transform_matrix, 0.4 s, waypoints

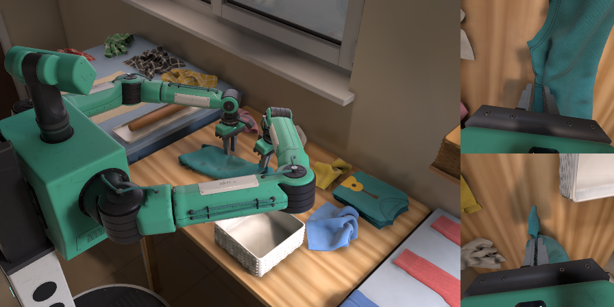R 659 -149 127, 0 21 -98, -100 0 0, 4. L 688 61 48, -7 -6 -100, -100 0 7, 23. Base. Camera -236 -945 1114, 53 58 -62, 74 -68 0
right matrix: 0.004 -1.000 -0.005 0.659 -0.978 -0.005 0.209 -0.149 -0.209 0.004 -0.978 0.127; gripper: 0.004
left matrix: 0.009 -0.998 -0.070 0.688 -0.998 -0.005 -0.062 0.061 0.061 0.070 -0.996 0.048; gripper: 0.023
base: 0.000 0.000 0.000

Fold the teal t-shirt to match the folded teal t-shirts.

right matrix: 0.004 -1.000 -0.004 0.659 -0.978 -0.005 0.211 -0.149 -0.211 0.003 -0.978 0.127; gripper: 0.006
left matrix: 0.010 -0.997 -0.071 0.689 -0.998 -0.005 -0.060 0.061 0.059 0.071 -0.996 0.045
